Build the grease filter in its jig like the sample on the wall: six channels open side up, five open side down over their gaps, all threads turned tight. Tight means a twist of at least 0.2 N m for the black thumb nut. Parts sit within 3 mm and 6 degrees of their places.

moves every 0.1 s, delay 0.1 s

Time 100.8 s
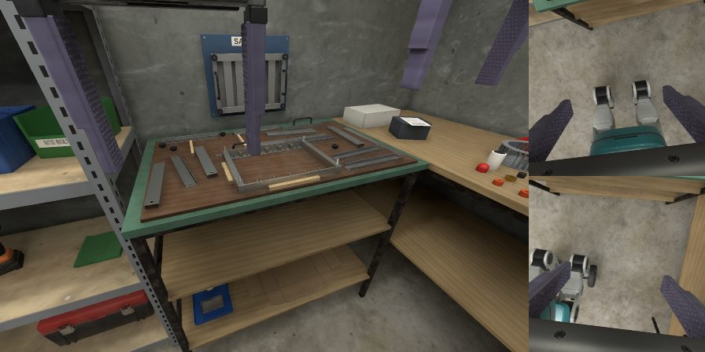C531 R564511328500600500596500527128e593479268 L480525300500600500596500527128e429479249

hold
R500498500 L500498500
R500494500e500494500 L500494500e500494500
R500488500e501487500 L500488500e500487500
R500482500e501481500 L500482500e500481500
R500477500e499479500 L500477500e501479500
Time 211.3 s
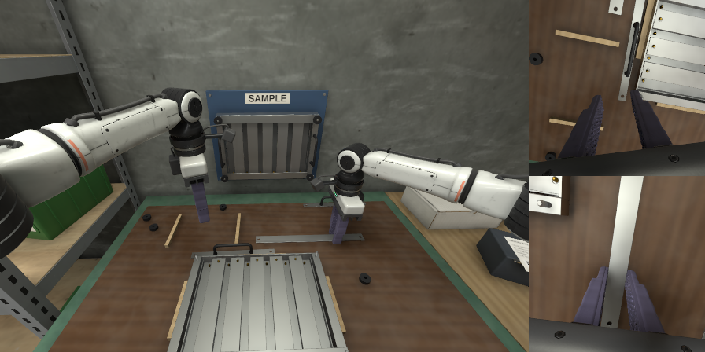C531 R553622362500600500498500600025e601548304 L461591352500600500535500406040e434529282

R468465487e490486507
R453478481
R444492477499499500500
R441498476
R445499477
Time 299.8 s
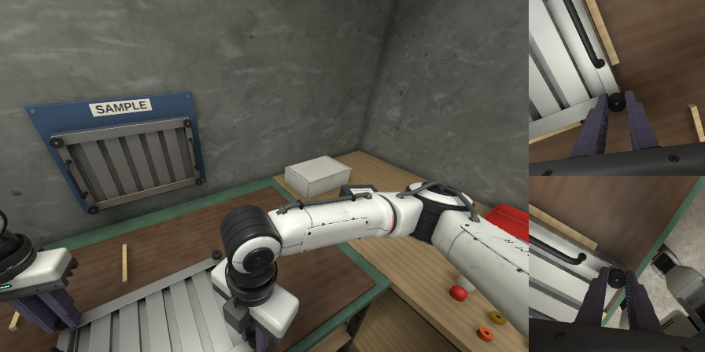C531 R496616293500600500576500435023e567557314 L403616301500600500404500473023e370541234

R499500500500517500500
hold
hold
R499500500500501501511 L500500500500501500512
hold
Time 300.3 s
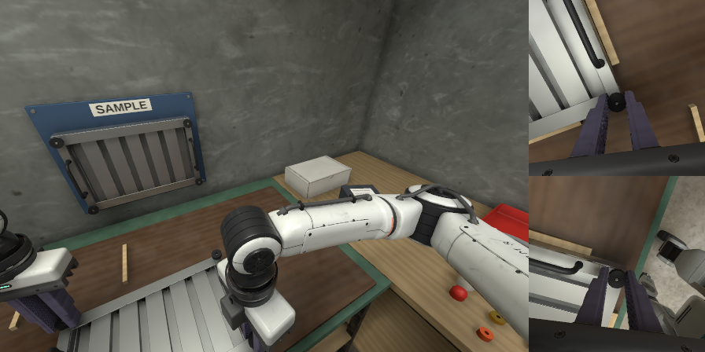C531 R495616293500600500562500422023e567558314 L403616301500600500404500473023e370541234

hold
hold
hold
hold
hold
hold
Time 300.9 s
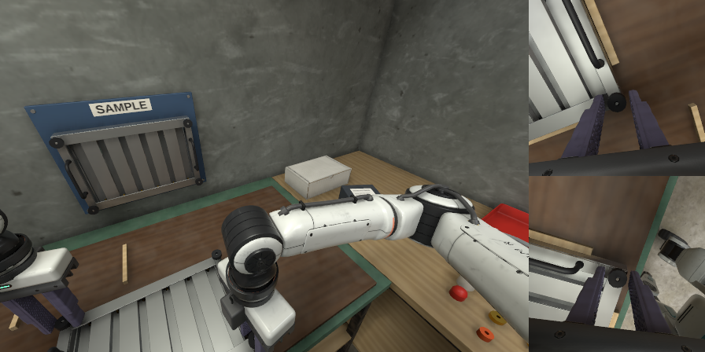C531 R495616293499600500562500421034e568558314 L403616301500600500403500474035e370541234

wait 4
R500498500 L500498500
R500487500 L499486500500497500500
R500476500e497484503 L497473500500493500500
R500472500 L493471501500483500500
R500473500e498479503 L490476502500471500500
R500483500e499484502 L487487503499463500500
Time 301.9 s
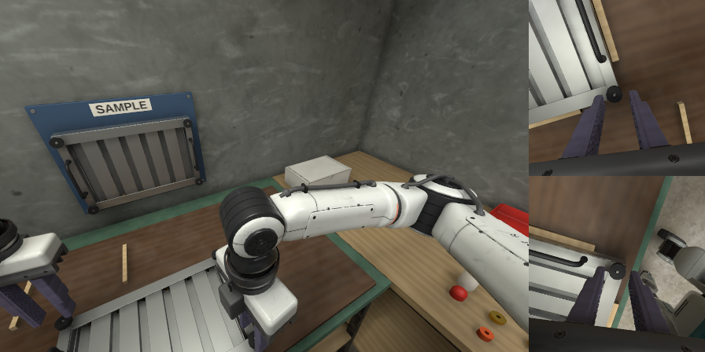C531 R495607293499600500562501421034e567553315 L401606302500600500408500461035e370538233

Re500492501 L485496504500459500500
L484500503500458500500e499499497
L483501503500458500500e499498497
L484501503500457500500e500498500
L484501503500457500503e500499500
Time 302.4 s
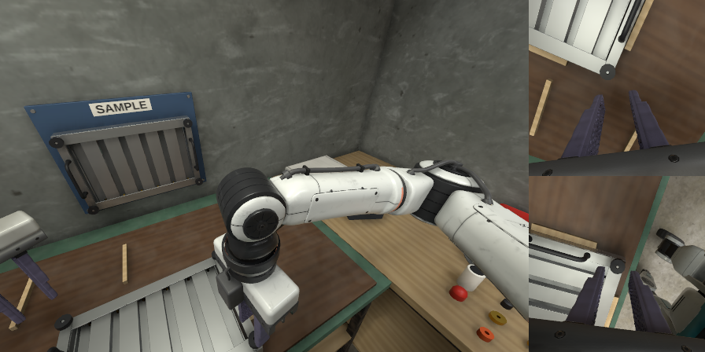C531 R495603293499600500562500421034e567548316 L393603303500600500460500408035e369536232

L484500504500457500500e500499500
L484500504500457500500
L485500503500458501500
L484500503500458501500
L484500503500457500500
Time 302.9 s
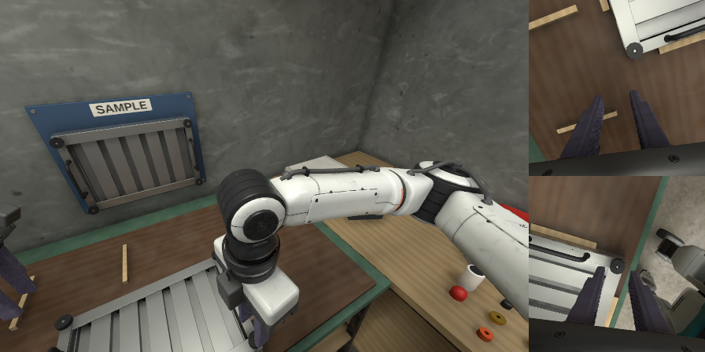C531 R495603293499600500562500421034e567548316 L384603305500600500539500408038e369536232

L484500503500457500500e501497502
L484500503500457500500
L485500504500457500500
L485501503500457500500
L484501503500458500500
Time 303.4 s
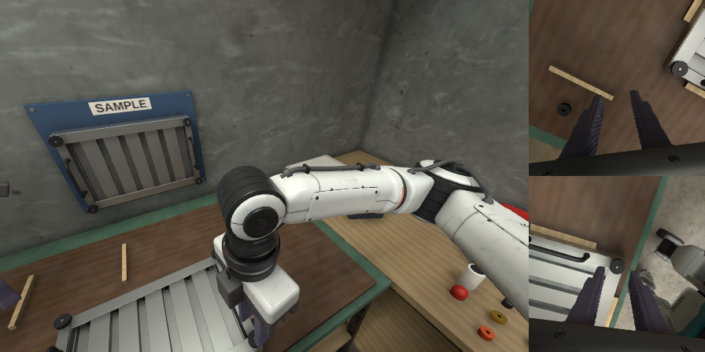C531 R495602293499600500562500421034e567548316 L376602307501600500594499466038e370535232

L484500504500458500500e501498503
L485500504499457501500e502497504
L485500504500457501500e502497506
L484500503500457500500
L484499503500457500500
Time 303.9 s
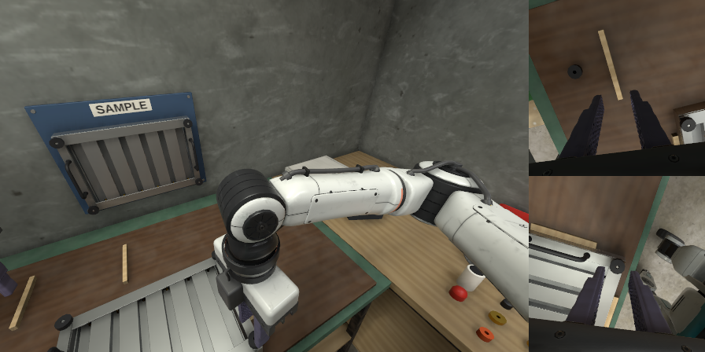C531 R495603293499600500562500421034e567548316 L367603309500600500589500545038e370535234

L484500503500458500500
L484501503500458500500
L484501503500457500500e502499506
L484500503500457501500e503496506
L485500504500458501500
